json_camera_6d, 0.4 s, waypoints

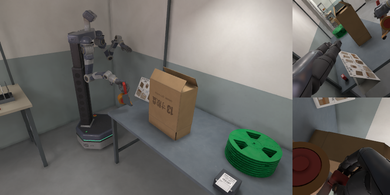R -194 -53 1680, 33 84 -43, 92 -19 34, 16, tips 16 31 124, 21 63 125, 4 61 125, -13 59 122, -28 60 109. L -252 -511 2155, 16 96 23, -59 -9 80, 30, tips 55 -104 74, 26 -143 96, 4 -154 102, -18 -145 97, -40 -122 85. Base. Camera 996, 2 -89 -46
{"right": {"position": [-0.194, -0.053, 1.680], "rotation": [-0.198, 0.508, 0.838, 0.922, -0.194, 0.336], "gripper": 0.016, "thumb": [0.016, 0.031, 0.124], "index": [0.021, 0.063, 0.125], "middle": [0.004, 0.061, 0.125], "ring": [-0.013, 0.059, 0.122], "little": [-0.028, 0.060, 0.109]}, "left": {"position": [-0.252, -0.511, 2.155], "rotation": [-0.792, 0.268, -0.548, -0.588, -0.095, 0.803], "gripper": 0.030, "thumb": [0.055, -0.104, 0.074], "index": [0.026, -0.143, 0.096], "middle": [0.004, -0.154, 0.102], "ring": [-0.018, -0.145, 0.097], "little": [-0.040, -0.122, 0.085]}, "base": [0.000, 0.000, 0.000]}

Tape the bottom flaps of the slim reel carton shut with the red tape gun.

{"right": {"position": [-0.234, -0.107, 1.664], "rotation": [-0.277, 0.697, 0.661, 0.726, -0.299, 0.620], "gripper": 0.002, "thumb": [0.012, 0.060, 0.112], "index": [0.021, 0.047, 0.120], "middle": [0.004, 0.055, 0.122], "ring": [-0.012, 0.054, 0.120], "little": [-0.028, 0.060, 0.109]}, "left": {"position": [-0.253, -0.511, 2.155], "rotation": [-0.792, 0.268, -0.548, -0.588, -0.094, 0.803], "gripper": 0.029, "thumb": [0.056, -0.104, 0.074], "index": [0.026, -0.143, 0.097], "middle": [0.004, -0.154, 0.102], "ring": [-0.017, -0.145, 0.097], "little": [-0.040, -0.122, 0.086]}, "base": [0.000, 0.000, 0.000]}
